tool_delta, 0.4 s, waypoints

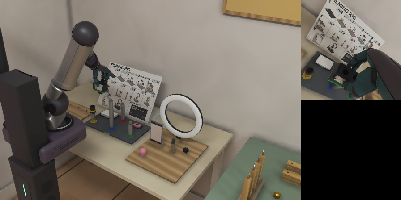R -258 743 1568, -2 100 0, 57 1 82, 26, tips 15 25 124, 24 65 126, 7 66 125, -10 43 56, -22 42 51. Base. Camera 1781, 1 47 88, 100 -2 0

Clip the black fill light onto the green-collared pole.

R388513513498499497486t503528490i498484495m499488495r500500500l500500500 B500500500
